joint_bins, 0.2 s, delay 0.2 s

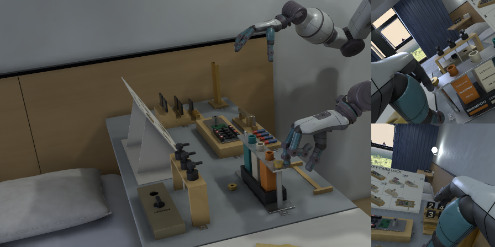R joints 21 38 -19 131 23 -60 47, 611 -136 273, 37 40 -84, 92 0 40, 119, tips 21 -14 152, 30 130 154, 6 130 154. L joints -11 49 21 108 29 -42 26, 567 643 140, 35 11 -93, -89 -27 -37, 31, tips 21 -21 153, 22 -89 154, 9 -54 93. Torso joints 558. Camera 759 1831 737, 8 -93 -36, -99 -5 -10

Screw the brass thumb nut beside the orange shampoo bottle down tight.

128 128 128 129 128 128 128 255 128 128 128 128 128 128 128 128 128 127 128 129 128 128 128 128 76 128 128 128 128 127 128 128 128 128 128
